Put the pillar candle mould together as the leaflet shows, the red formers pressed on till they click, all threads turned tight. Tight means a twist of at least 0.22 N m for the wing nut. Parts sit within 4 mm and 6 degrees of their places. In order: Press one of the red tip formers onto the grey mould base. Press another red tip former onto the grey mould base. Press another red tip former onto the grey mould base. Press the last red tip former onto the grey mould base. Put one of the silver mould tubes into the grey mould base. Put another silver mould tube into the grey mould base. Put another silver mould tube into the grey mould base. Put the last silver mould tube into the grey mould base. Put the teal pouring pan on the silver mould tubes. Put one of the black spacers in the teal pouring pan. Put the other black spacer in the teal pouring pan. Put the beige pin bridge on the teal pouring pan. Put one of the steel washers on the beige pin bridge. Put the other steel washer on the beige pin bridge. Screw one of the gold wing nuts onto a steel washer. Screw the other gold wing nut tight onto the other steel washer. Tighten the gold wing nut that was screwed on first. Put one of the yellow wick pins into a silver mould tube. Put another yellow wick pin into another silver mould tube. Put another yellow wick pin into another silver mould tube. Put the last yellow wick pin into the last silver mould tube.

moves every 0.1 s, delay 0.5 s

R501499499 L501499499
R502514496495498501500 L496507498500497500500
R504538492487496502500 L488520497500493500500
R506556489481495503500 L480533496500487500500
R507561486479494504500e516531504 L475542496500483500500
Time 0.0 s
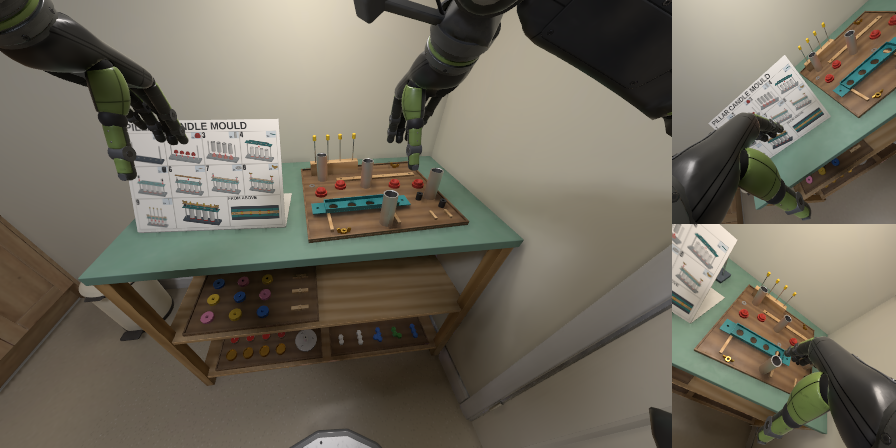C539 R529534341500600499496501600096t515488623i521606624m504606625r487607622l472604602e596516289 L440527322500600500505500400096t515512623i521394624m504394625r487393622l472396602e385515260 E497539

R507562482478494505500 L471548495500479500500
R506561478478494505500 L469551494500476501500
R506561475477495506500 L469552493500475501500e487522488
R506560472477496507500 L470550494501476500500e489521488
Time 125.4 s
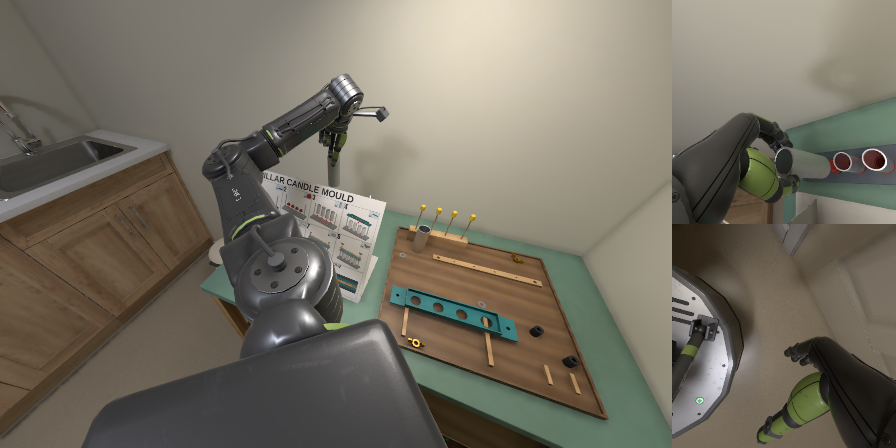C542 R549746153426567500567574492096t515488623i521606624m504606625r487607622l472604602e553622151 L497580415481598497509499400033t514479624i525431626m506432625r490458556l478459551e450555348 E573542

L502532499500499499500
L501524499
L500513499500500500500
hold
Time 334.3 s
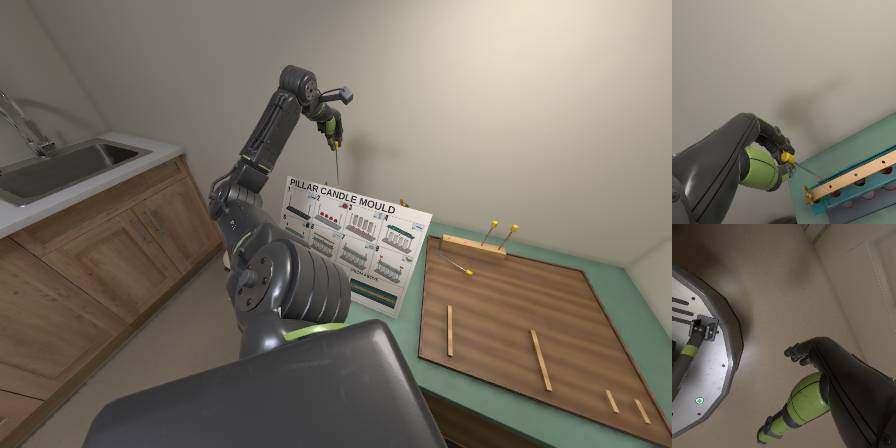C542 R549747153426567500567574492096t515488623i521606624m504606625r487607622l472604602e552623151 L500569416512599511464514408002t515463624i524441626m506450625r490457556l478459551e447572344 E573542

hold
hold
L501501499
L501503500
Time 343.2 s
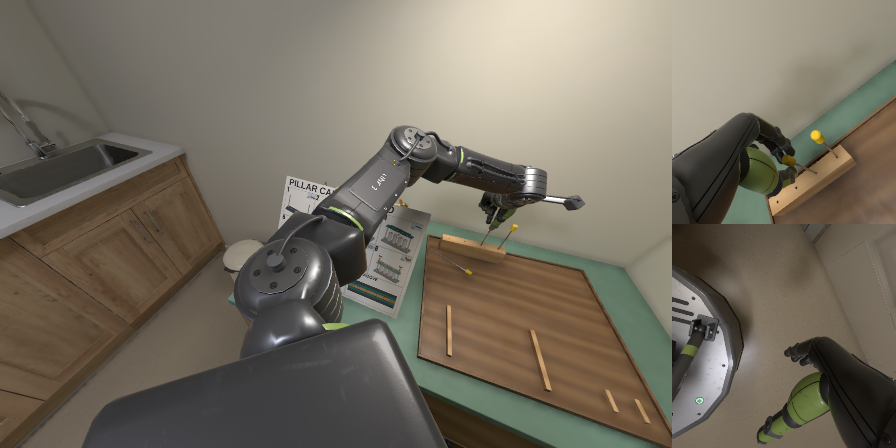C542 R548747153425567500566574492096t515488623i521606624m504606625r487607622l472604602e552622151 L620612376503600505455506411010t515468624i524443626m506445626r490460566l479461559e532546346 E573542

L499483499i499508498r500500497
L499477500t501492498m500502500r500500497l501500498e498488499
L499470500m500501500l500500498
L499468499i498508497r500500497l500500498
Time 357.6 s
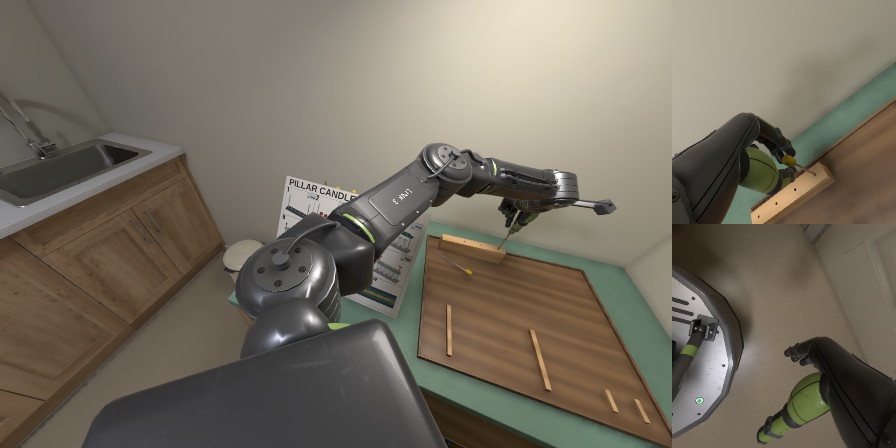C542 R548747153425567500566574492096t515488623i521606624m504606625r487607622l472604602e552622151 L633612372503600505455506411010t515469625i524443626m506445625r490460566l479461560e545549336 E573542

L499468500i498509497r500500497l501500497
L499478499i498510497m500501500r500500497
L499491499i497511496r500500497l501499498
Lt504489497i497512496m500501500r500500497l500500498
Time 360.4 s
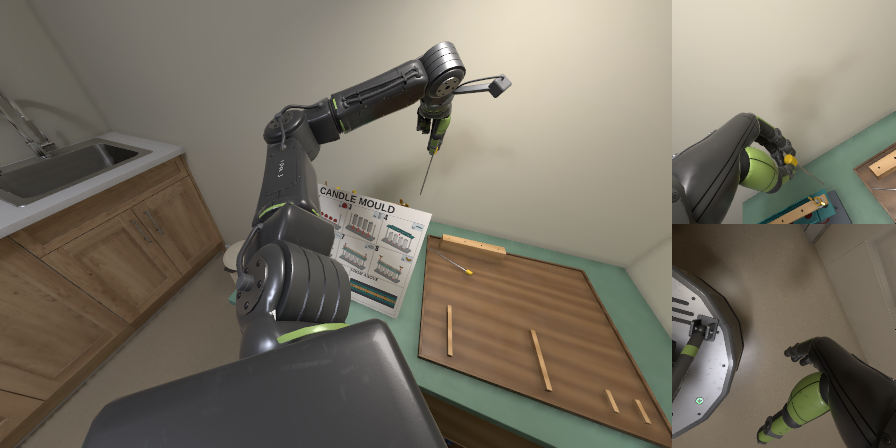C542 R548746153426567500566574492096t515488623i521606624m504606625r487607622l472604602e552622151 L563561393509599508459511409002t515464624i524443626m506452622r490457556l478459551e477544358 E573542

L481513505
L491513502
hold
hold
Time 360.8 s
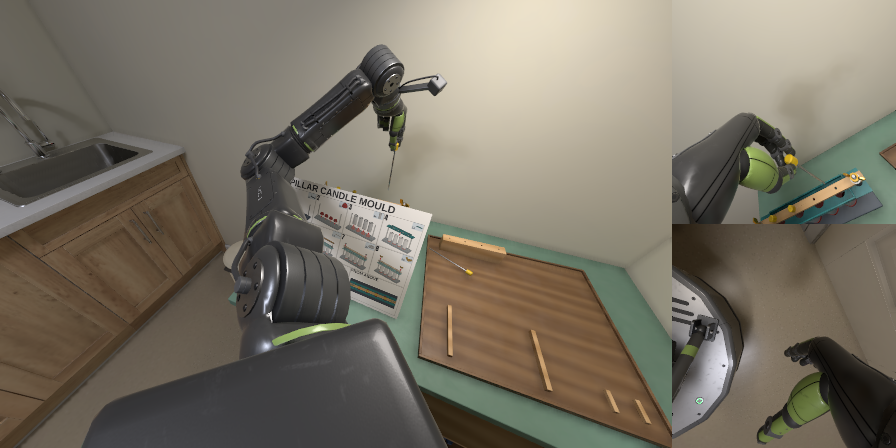C542 R549746153426567500567574492096t515488623i521606624m504606625r487607622l472604602e553622151 L539562401510599509461512409002t516465624i524443626m506452622r490457556l478459551e464559355 E573542

hold
hold
hold
L501499498
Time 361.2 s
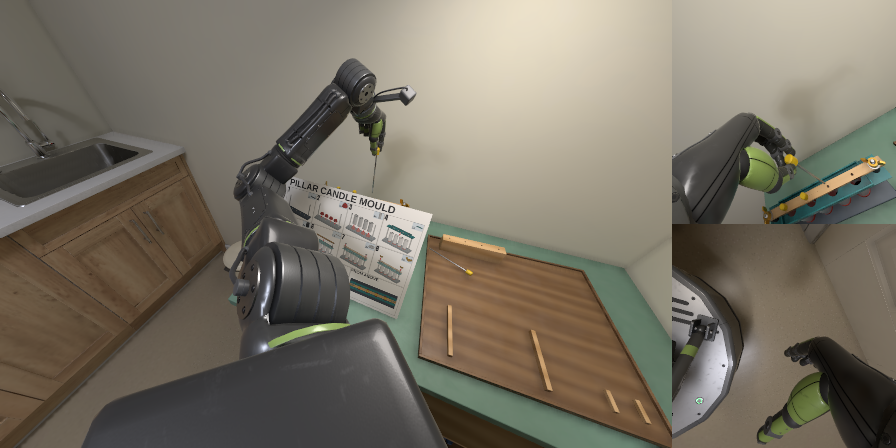C542 R549746153426567500567574492096t515488623i521606624m504606625r487607622l472604602e553622151 L529568404511599509461512409002t516465624i524443626m506452622r490457556l478459551e459568352 E573542

hold
hold
hold
L500504499
L500509498
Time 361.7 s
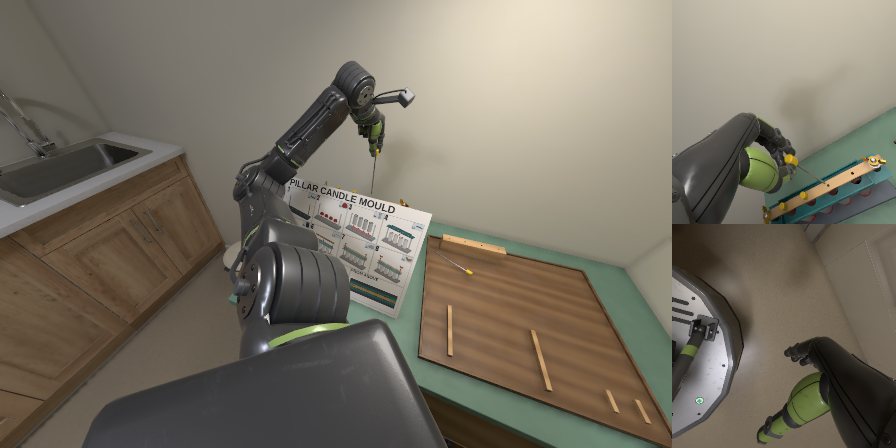C542 R549746153426567500567574492096t515488623i521606624m504606625r487607622l472604602e553622151 L529568404510599509461512409002t516465624i524443626m506452622r490457556l478459551e459568352 E573542

L500509499
L500505500
hold
hold
hold
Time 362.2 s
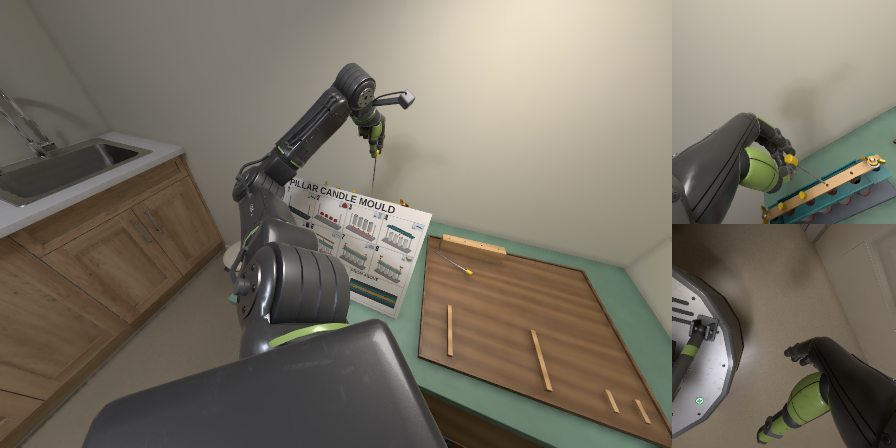C542 R549746153426567500567574492096t515488623i521606624m504606625r487607622l472604602e552622151 L529569404510599509461512409002t516465624i524443626m506452622r490457556l478459551e458568351 E573542

L500500499t505489496i497514494
L500502499
L500504500
L500504501
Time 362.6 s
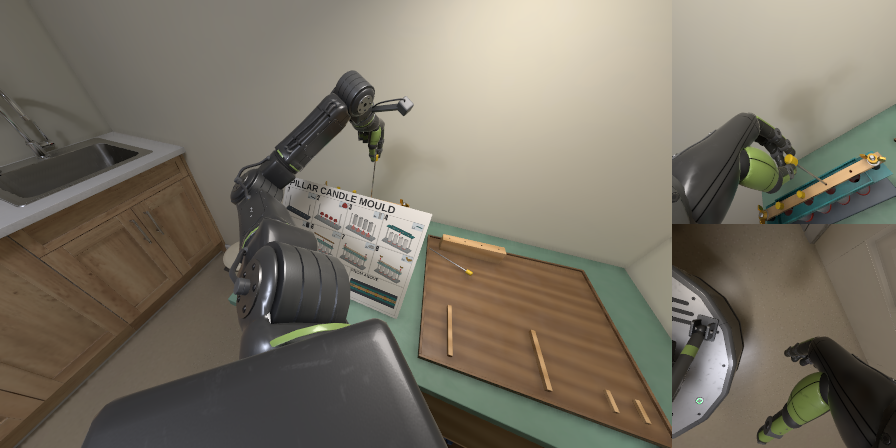C542 R549746153426567500567574492096t515488623i521606624m504606625r487607622l472604602e553622151 L529572404510599509461512409002t516465624i524443626m506452622r490457556l478459551e457570351 E573542

L500505500
L500505499t503486496i498512495
hold
hold
hold
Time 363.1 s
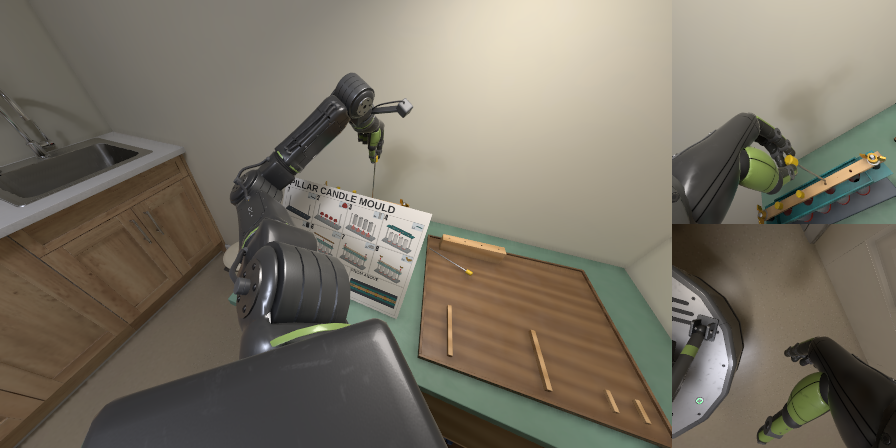C542 R549746153426567500567574492096t515488623i521606624m504606625r487607622l472604602e553622151 L529573404510599509461512409003t516466624i523444626m506452622r490457556l478459551e457570350 E573542

L501502499t503488496
L500498498
L500495498
L501491499
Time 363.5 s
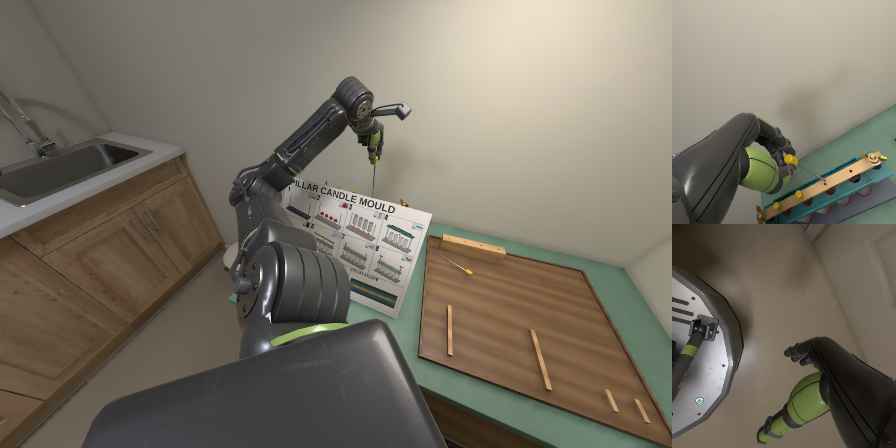C542 R549747154426567500567574492096t515488623i521606624m504606625r487607622l472604602e553622151 L529574404511599509461513409002t517465624i524443626m506452622r490457556l478459551e457571350 E573542

L501485500
L500482500
L500486499
L500494499
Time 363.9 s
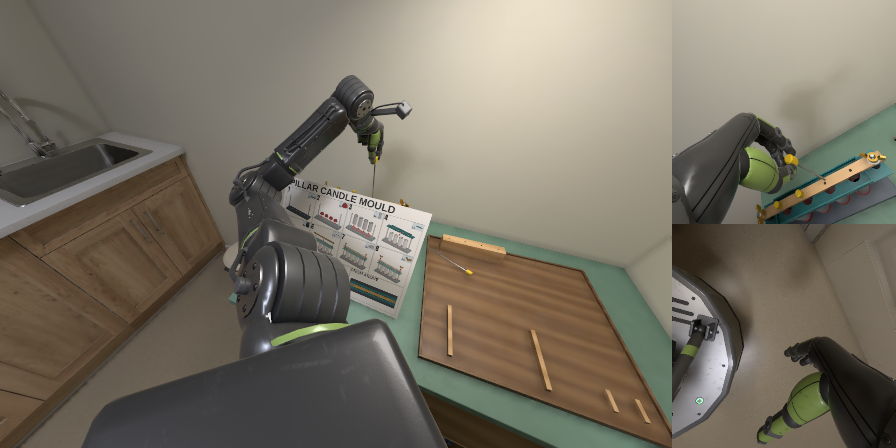C542 R549746153426567500567574492096t515488623i521606624m504606625r487607622l472604602e553622151 L529573404511599509461512409002t516465624i525443626m506452622r490457556l478459551e457570350 E573542

hold
hold
L498506496e498509497
L496512494
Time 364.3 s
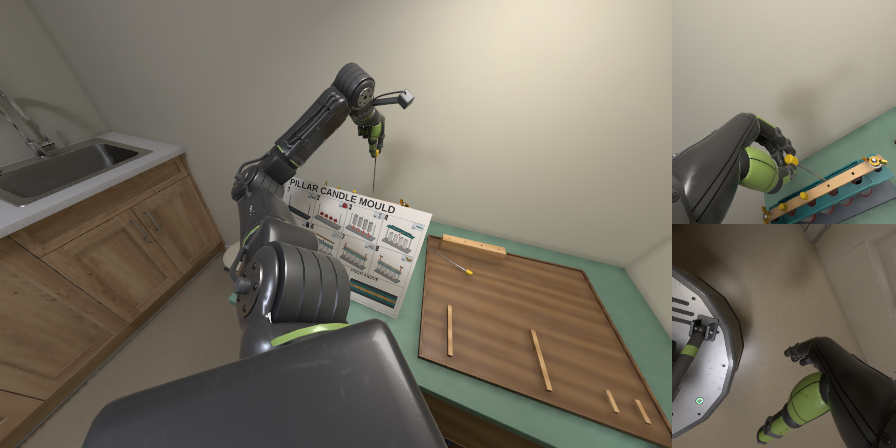C542 R549746153426567500567574492096t515488623i521606624m504606625r487607622l472604602e553622151 L529568404510599509461512409002t516465624i525443626m506452622r490457556l478459551e458568351 E573542

L496511496
L498506498
L500501499
hold
hold
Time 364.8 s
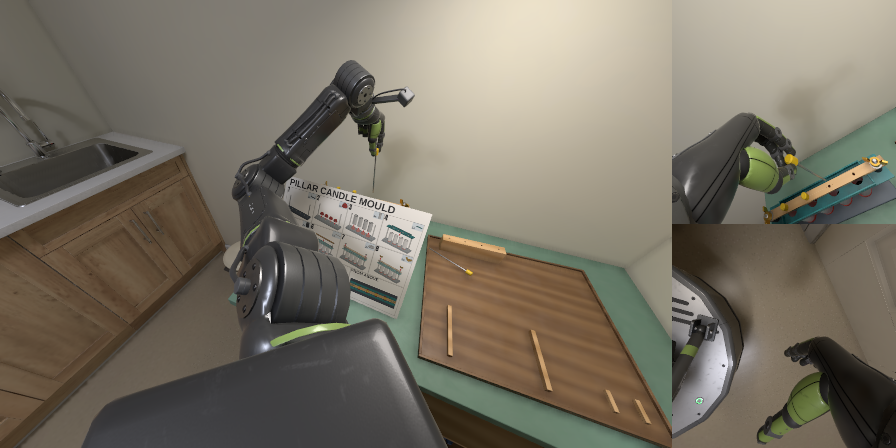C542 R549747153426567500567574492096t515488623i521606624m504606625r487607622l472604602e552623151 L529569404510599509461512409002t516465624i525443626m506452622r490457556l478459551e458568351 E573542

L501500500
L501502500
L500503501
L500504501
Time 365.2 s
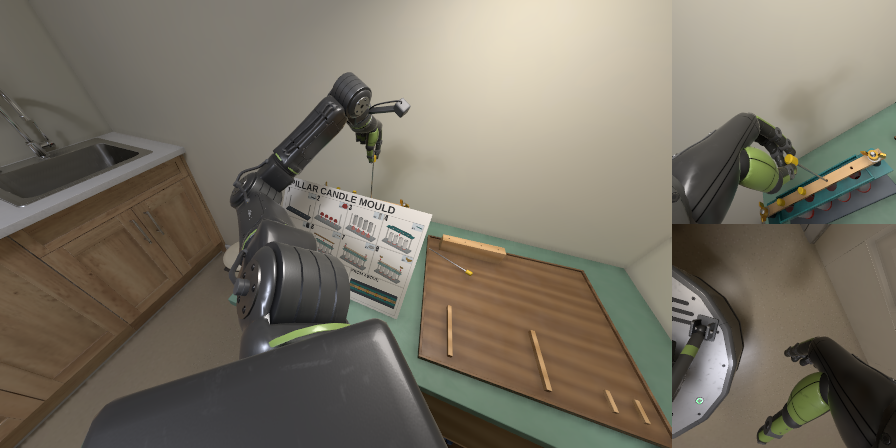C542 R549747153426567500567574492096t515488623i521606624m504606625r487607622l472604602e552623151 L528572403510599509461512409002t516465624i525443626m506452622r490457556l478459551e457571350 E573542

L500505500
L500505499
hold
hold
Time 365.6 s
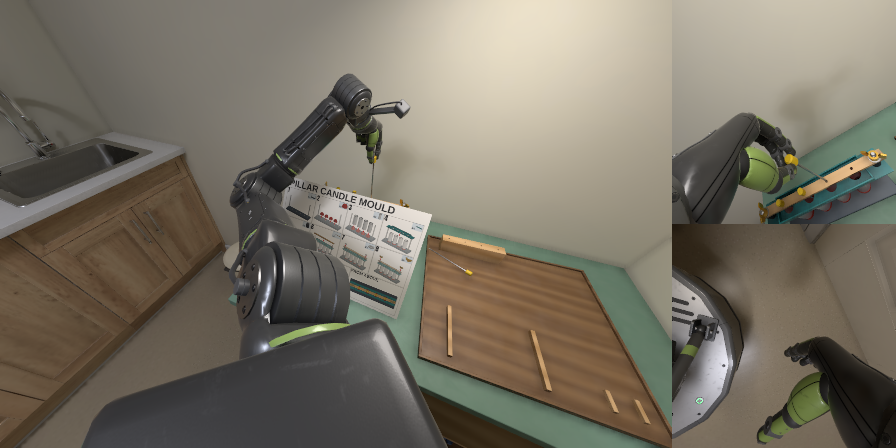C542 R549747153426567500567574492096t515488623i521606624m504606625r487607622l472604602e552623151 L528573403510599509461512409002t516465624i525443626m506452622r490457556l478459551e457571350 E573542

hold
L501507499
L501517499
L501529500e492514492
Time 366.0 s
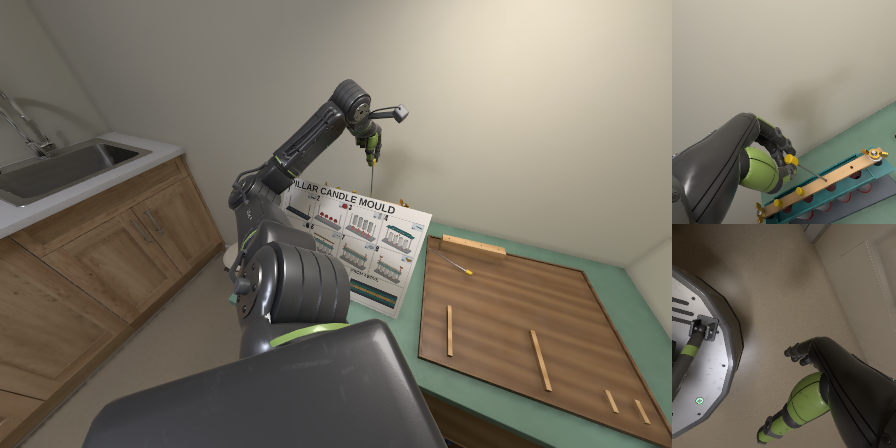C542 R549747153426567500567574492096t515488623i521606624m504606625r487607622l472604602e552623151 L528576404510599509461512409002t516465624i525443626m506452622r490457556l478459551e456572349 E573542

L502537500e491517490
L503541499e491515490
L503539499e492512491
L503532499e493510492
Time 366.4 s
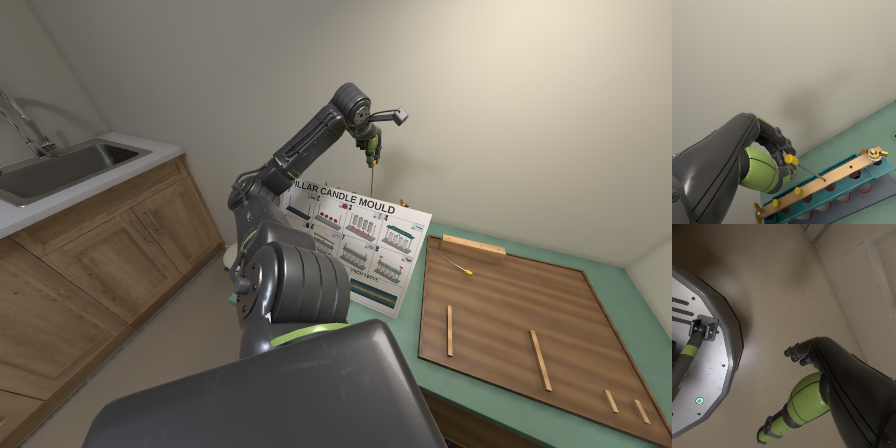C542 R549747153426567500567574492096t515488623i521606624m504606625r487607622l472604602e552623151 L528578404510599509461512409002t516465624i525443626m506452622r490457556l478459551e455573349 E573542

L503525499e496508494
L502518500t503489497i497513495
L501514500
L500509500
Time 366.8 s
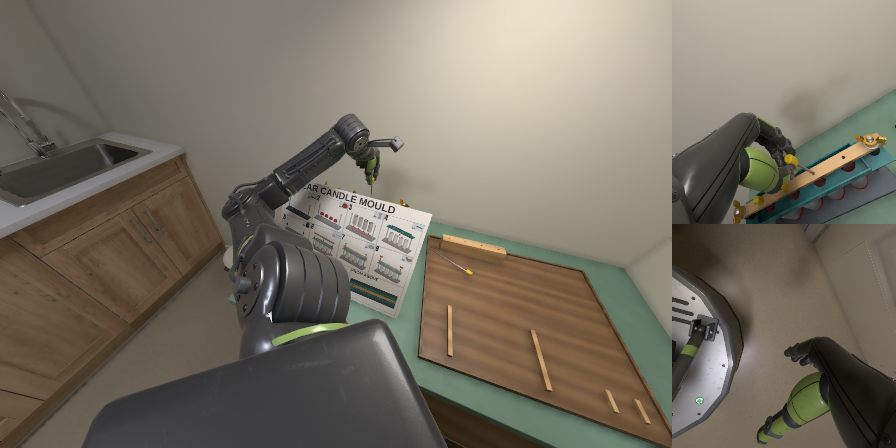C542 R549747153426567500567574492096t515488623i521606624m504606625r487607622l472604602e552622151 L529594404510599508461512409002t516465624i525443626m506452622r490457556l478459551e452578345 E573542

L500507500
hold
hold
hold
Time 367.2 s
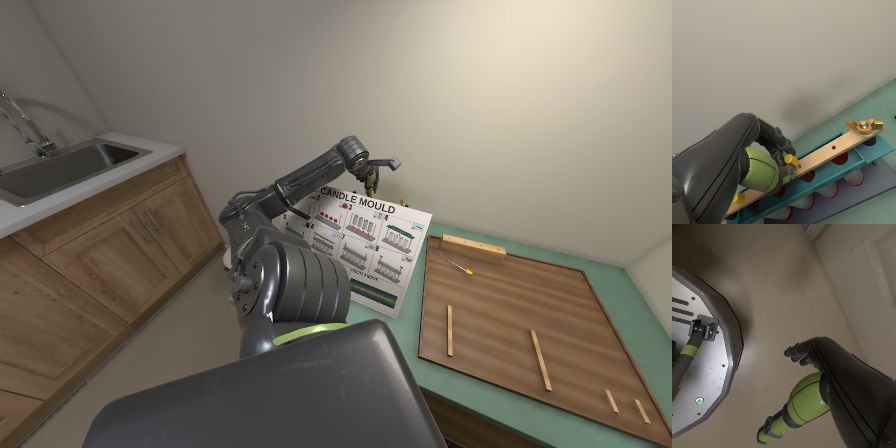C542 R549747153426567500567574492096t515488623i521606624m504606625r487607622l472604602e552623151 L530605404510599508461512409002t516465624i525443626m506452622r490457556l478459551e450581343 E573542

Lt503490497i497509496
L501499499t501497499i499503499
Lt500501500i500499500m500499500
L501498500t500503500i500497500m500496500
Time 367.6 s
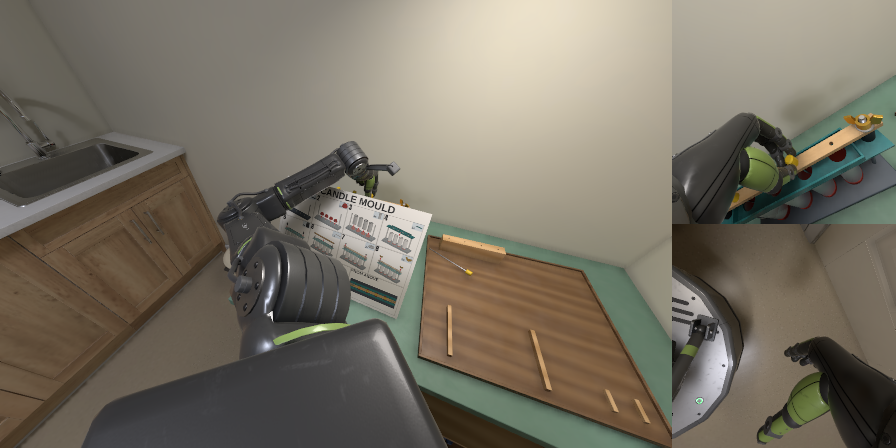C542 R549747154426567500567574492096t515488623i521606624m504606625r487607622l472604602e552623151 L530607404510599509461512409003t516466624i525444626m506452622r490457556l478459551e450582342 E573542

L501491499t500505500i500495500m500494501
L503483497t500512500i500487500m500483503r500502503l500500503
L510480492t500509500i500490500m500484503r500502506l500501503
L517482488t500503500i499494500m500488502r500502506l501502506
L519487488m500494501r500500502l500501503e510492509
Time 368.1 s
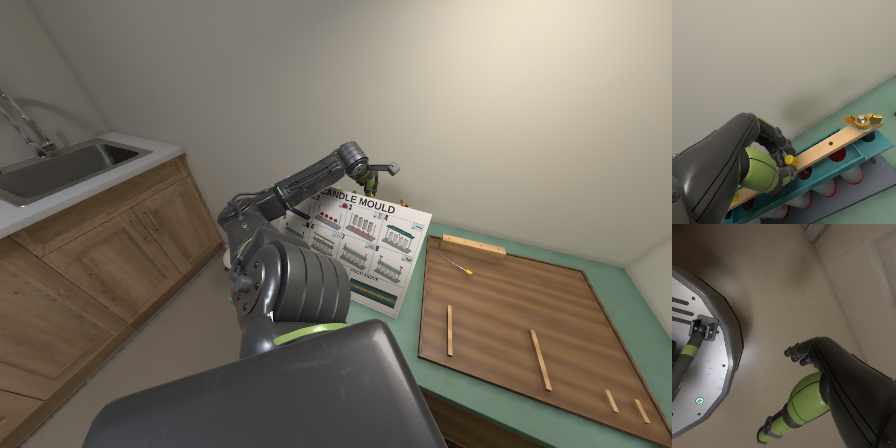C542 R549747153426567500567574492096t515488623i521606624m504606625r487607622l472604602e552623151 L530607404510599509461512409005t516467624i525443626m506452622r490457556l478459551e450582342 E573542

L517492489r500500502l500500503e510494508
L511496493t499499500r500500502l500500502
hold
Lr500500502l500500501
